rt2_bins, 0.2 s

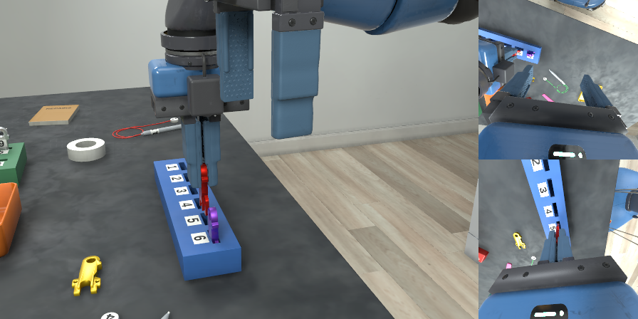R 514 -216 86, 0 0 -100, -99 12 0, 7. L 505 -77 201, 0 0 -100, 0 100 0, 94. Camera 664 277 310, -34 -86 -38, -93 37 -1

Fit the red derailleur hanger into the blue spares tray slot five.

0 128 128 123 128 128 129 255 128 128 128 128 128 128 0
